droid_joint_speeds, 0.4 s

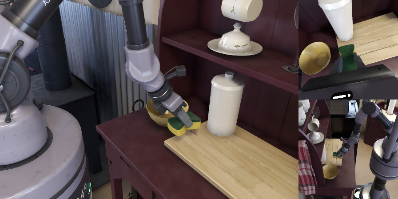R joints -41 40 131 13 -30 6, 399 310 120, 46 35 -82, 61 -79 0, 39. Torso joints 299. Camera 368 -424 605, -9 87 -49, 99 11 0

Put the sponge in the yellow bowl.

[-0.49, 0.08, -0.25, 0.19, 0.17, -0.16, 0.66, 0.000]
